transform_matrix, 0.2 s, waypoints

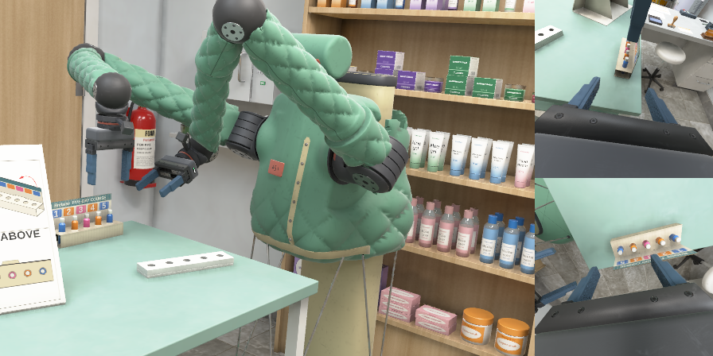R 641 -136 144, 0 -1 -100, 99 14 0, 90. L 500 -156 100, 88 12 -46, 14 -99 -1, 80. Camera 1449 1197 467, -70 -69 -19, -71 70 8
right matrix: -0.138 0.990 0.003 0.641 0.990 0.138 -0.006 -0.136 -0.007 0.002 -1.000 0.144; gripper: 0.090
left matrix: 0.453 0.136 0.881 0.500 0.057 -0.991 0.124 -0.156 0.890 -0.006 -0.457 0.100; gripper: 0.080

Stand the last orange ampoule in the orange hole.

right matrix: -0.137 0.991 0.001 0.626 0.991 0.137 -0.004 -0.136 -0.004 0.001 -1.000 0.165
left matrix: 0.452 0.137 0.881 0.500 0.057 -0.991 0.125 -0.156 0.890 -0.006 -0.456 0.100
